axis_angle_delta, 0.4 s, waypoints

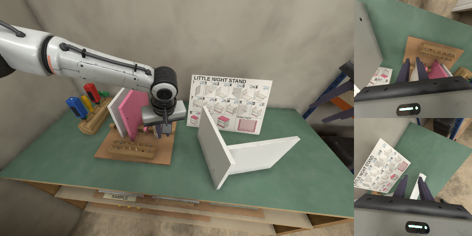R 460 -363 358, 46 -14 -88, -82 -45 -36, 36. L 477 95 186, 22 12 -97, -38 93 3, 22. Base. Head 6 43. Camera 152 8 586, 72 7 -69, 10 -100 0

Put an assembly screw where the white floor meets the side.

right position: 0.0 0.0 0.0
left position: -1.2 7.2 -8.1; rotation: -0.36 0.89 -0.29 24.4
base: 0.0 0.0 0.0
